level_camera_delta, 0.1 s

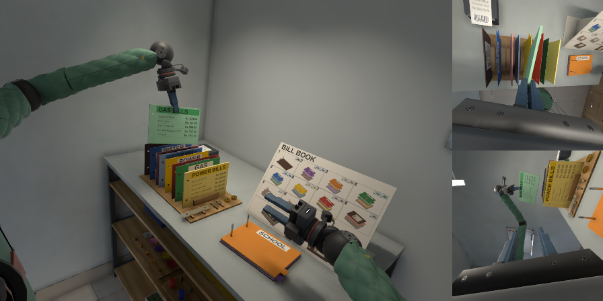R 159 398 661, -76 -12 64, 10 95 30, 38. L -173 265 1090, 29 95 -7, 50 -22 -84, 4. Base. Camera 605, 4 36 93, 99 -10 0

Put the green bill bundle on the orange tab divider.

R466473528514488499487 L519497453485511497496 B500500500
